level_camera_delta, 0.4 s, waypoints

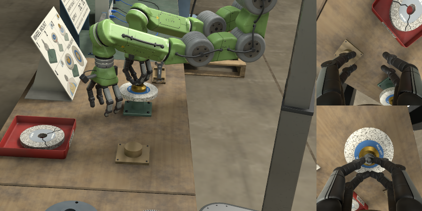R -39 761 1693, 1 100 0, 88 -1 -48, 14, tips 19 -15 146, 18 16 146, -18 7 142, -18 -4 143. L -137 743 1430, 0 100 0, -66 0 75, 61, tips 19 39 146, 18 -39 146, -18 -39 146, -18 39 146. Base. Camera 895, 3 45 89, 100 -6 0

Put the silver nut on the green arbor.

R490500512501601500486t500514494i501476488m500488495r500512493 L500500500500500500501t500500500i500500500m500501500r500500500 B500500500
